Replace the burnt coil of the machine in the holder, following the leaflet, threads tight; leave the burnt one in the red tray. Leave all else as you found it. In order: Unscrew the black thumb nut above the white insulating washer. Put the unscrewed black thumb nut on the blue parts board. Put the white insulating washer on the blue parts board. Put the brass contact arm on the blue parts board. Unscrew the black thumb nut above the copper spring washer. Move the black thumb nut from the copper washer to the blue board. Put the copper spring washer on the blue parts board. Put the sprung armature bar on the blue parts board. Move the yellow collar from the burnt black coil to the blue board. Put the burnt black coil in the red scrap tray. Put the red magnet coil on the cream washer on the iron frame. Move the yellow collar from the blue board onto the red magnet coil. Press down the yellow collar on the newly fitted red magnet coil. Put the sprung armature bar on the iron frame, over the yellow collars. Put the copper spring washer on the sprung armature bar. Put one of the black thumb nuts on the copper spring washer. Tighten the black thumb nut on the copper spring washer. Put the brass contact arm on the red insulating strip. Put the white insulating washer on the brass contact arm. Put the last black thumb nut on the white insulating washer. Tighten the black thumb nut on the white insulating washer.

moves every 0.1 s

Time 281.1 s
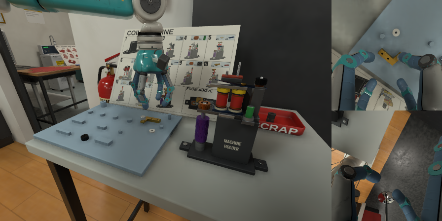C525 R587497278500600500575500434030t500479611i594500611m500522611r407500611e626440217 L490540344500600500460500408055t500534623i534500623m500466623r466500623e423480321 E522524

L499520500500499500500
L500509499
hold
hold
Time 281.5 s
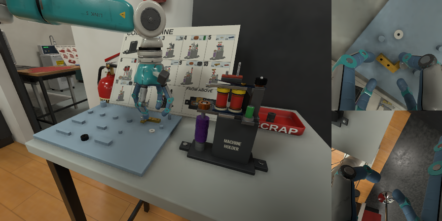C525 R587497278500600500575500434030t500479611i594500611m500522611r407500611e626440217 L490546344500600500461500408055t500534623i534500623m500466623r466500623e423483321 E522524

hold
L499498499
L498499500
L498500500
L499502500
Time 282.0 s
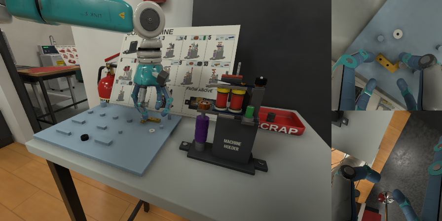C525 R587497278500600500575500434030t500479611i594500611m500522611r407500611e626440217 L489546344500600500461500408055t500534623i534500623m500466623r466500623e423483321 E522524

L500504500
L500504499
L500504499
L500504499
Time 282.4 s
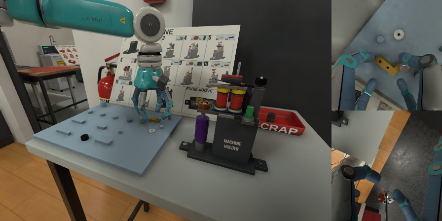C525 R587497278500600500575500434030t500479611i594500611m500522611r407500611e626440217 L490549345500600500461500408055t500534623i534500623m500466623r466500623e423484320 E522524

L500504499
L500504499
L499504499
L499504499
